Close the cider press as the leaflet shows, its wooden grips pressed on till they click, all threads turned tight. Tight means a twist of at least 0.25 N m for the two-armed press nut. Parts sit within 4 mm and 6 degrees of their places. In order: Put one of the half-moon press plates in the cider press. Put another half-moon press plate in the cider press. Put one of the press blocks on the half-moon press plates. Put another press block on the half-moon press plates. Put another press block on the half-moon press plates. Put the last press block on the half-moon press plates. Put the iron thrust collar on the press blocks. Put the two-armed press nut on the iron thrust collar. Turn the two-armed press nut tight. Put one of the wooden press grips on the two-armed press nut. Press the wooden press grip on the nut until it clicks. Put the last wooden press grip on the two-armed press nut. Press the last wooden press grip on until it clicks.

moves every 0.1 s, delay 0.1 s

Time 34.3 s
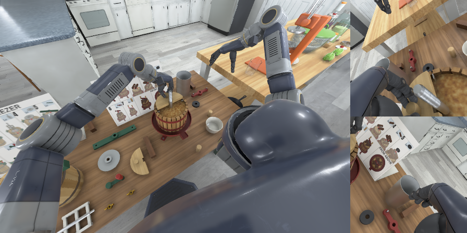C554 R558583391500600500415500553096t515488623i521606624m504606625r487607622l472604602e591572316 L486602359504600499430502429013t516469624i524442625m506441625r490457556l478458551e419566281 E468554

hold
L500499498
hold
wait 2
L500500498500499499500
L500502498
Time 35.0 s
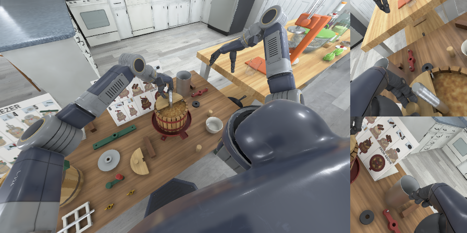C554 R558583391500600500415500553096t515488623i521606624m504606625r487607622l472604602e591572316 L486602359505600499430502429013t516469624i524442625m506441625r490457556l478458551e419566281 E468554

L500504499
L500505499
L500506498
L500505498
L499504498
